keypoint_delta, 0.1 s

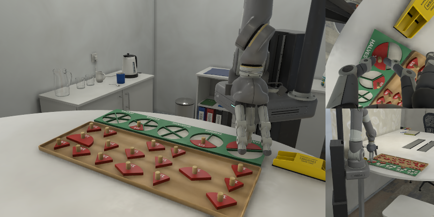R 239 349 712, -1 100 -9, -7 -9 -99, 20, tips 0 -23 176, 30 122 159, 0 21 179, -30 121 160. Base. Camera 393, 0 35 94, 100 -1 0

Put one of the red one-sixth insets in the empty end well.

R500497500500500504500499495t500501500i500502499m500500500r500502498 B500500500
